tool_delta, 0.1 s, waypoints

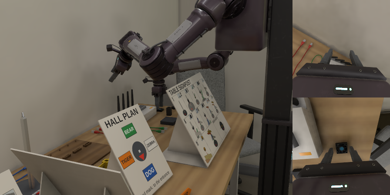R 63 455 1652, 0 100 0, 39 0 92, 53. L -170 229 1421, -53 69 49, 10 -53 84, 56. Base. Camera 484, -1 24 97, 100 3 0

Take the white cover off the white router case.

R515495468507507498493 L483502517515493481500 B500499500
